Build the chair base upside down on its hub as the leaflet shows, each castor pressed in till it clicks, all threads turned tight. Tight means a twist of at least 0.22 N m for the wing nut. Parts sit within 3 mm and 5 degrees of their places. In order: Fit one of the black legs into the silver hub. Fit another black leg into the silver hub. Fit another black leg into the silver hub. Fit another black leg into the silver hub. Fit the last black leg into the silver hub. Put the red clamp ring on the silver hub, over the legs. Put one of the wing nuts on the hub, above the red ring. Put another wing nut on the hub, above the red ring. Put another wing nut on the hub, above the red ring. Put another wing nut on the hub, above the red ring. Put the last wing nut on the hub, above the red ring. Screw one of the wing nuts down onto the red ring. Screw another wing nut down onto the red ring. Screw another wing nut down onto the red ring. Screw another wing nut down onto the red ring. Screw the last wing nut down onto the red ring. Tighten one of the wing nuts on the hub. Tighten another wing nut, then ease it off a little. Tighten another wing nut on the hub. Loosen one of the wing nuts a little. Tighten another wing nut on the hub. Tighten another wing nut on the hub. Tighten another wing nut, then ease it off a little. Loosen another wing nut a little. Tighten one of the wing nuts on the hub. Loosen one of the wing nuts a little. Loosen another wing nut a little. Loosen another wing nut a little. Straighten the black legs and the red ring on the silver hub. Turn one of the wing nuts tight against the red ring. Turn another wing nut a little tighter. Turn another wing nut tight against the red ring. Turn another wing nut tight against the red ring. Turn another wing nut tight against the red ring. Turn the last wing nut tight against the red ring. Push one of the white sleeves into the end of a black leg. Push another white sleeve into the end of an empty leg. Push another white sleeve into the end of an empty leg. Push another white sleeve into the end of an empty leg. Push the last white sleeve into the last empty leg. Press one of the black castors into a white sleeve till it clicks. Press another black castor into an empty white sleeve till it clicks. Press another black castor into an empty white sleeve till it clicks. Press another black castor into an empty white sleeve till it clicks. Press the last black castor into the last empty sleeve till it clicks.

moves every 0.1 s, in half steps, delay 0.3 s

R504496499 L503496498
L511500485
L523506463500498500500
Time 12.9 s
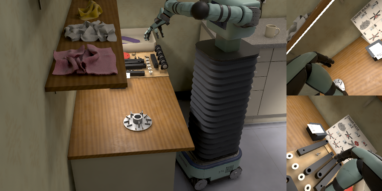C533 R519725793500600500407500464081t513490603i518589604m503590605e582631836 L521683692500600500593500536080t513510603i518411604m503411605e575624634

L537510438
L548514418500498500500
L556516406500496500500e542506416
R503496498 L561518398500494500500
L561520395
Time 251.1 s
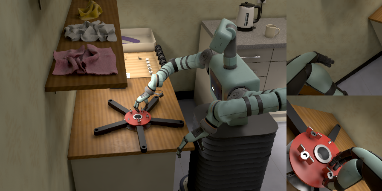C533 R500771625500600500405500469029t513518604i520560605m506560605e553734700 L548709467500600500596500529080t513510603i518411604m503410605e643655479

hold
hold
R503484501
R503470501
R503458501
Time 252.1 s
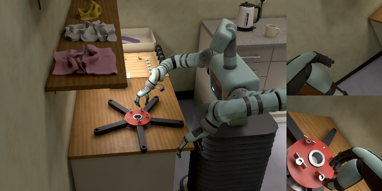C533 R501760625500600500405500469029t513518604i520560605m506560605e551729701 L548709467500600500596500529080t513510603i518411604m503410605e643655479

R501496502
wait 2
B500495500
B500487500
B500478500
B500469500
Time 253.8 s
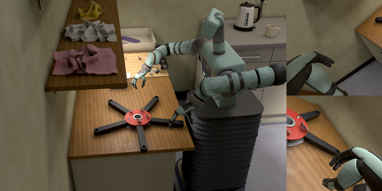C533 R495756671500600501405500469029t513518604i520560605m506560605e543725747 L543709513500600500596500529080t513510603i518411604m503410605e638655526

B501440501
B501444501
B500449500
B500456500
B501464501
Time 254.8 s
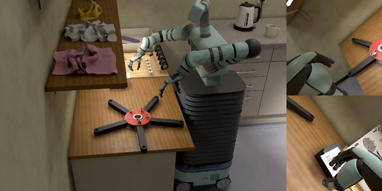C533 R487756730500600500405500468029t513518604i520560605m506560605e535726805 L536708572500600499596500529080t513510603i518411604m503410605e631655584

hold
hold
hold
R505500528500496500500
R507502556500494500500
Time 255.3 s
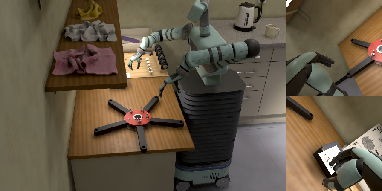C533 R487756731500600501405500468029t513518604i520560605m506560605e535726808 L535709573500600500596500529080t513510603i518411604m503410605e630655587

R510504578500490500500
R511506597500488500500
R511508611500486500500
R513510617500486500500
R513510617500486500500e584426544
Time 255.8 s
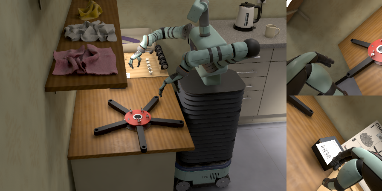C533 R488757742500600501407500464029t513518604i520560605m506560605e544722816 L535709573500600500596500529080t513510603i518411604m503410605e631655587

R511510619500486500500t500502500i500498500m500499500e575422531
R511510619500484500500t500503500i499499500e558416518 Le497500499
R513508617500484500500t500501500i500499500e546428507
R512508616500486500500t500503500i500499500m500498500e542472505
R511510619502486499500t500499500m499500500
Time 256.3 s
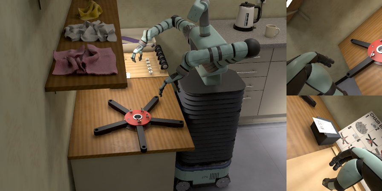C533 R491760774500600500412500452029t513519604i520560605m506559605e567702831 L535709573500600500596500529080t513510603i518411604m503410605e630655587

R514514619502484499500t500499500m500501500
R515516614500484500500m500501500
R513530597502488499500
R510540575502490499500
R508542543
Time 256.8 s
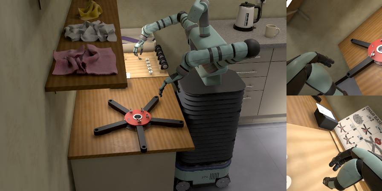C533 R493763803500600500419500441025t513521604i520558605m505558605e580700833 L535709573500600500596500529080t513510603i518411604m503410605e630655587

R505540518502496499500
R503524505
hold
hold
hold
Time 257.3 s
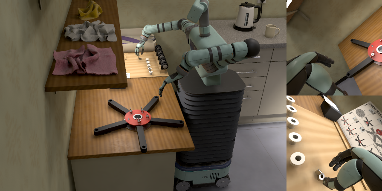C533 R495772825500600499425499434027t513520604i520558605m505559605e581713833 L535709574500600500596500529080t513510603i518411604m503410605e630655587

R503504498
R503510498503502501500
R503514498
R503518498502502499500
R501518497
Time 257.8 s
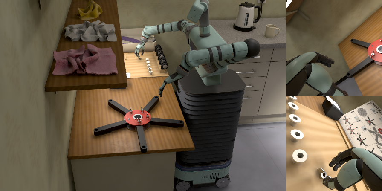C533 R496775825500600499426500433027t513520604i520558605m505559605e581714832 L535709573500600500596500529080t513510603i518411604m503410605e630655587

R502516499
R502510499
R502506499
hold
hold
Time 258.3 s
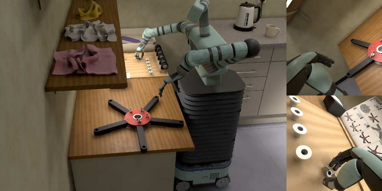C533 R496780824500600501424501434027t513520604i520558605m505559605e581717832 L535709573500600500596500529080t513510603i518411604m503410605e630655587

R502498499t500502500i500498500m500498500
Rt500505500i500496500m500495500
hold
R503498501t500504500i500496500m500495500
Rt500504500i500496500m500495500
Rt500504500i500496500m500495500
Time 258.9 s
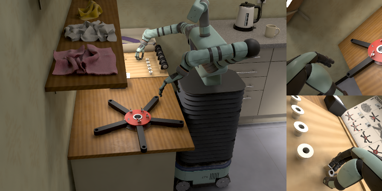C533 R496782824500600501424501434021t513522604i520556605m505556605e581718832 L535709573500600500596500529080t513510603i518411604m503410605e630655587

Rt500504500i500495500m500495500
Rt499500500i500495500m500501500
Ri500495500m500501500
Rt500505499i499499500m500497499
Rt501510497i499498498m500494498
